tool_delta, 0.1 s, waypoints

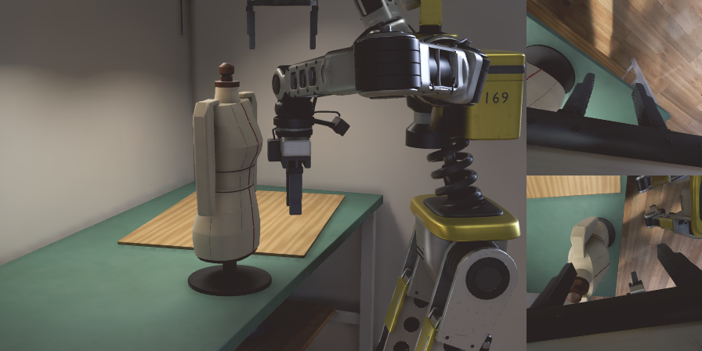R 38 52 1543, 0 100 0, 100 0 -8, 110. L 52 318 1290, 0 100 0, 5 0 -100, 52. Base. Camera 524, 0 20 98, 100 0 0

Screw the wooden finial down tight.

done
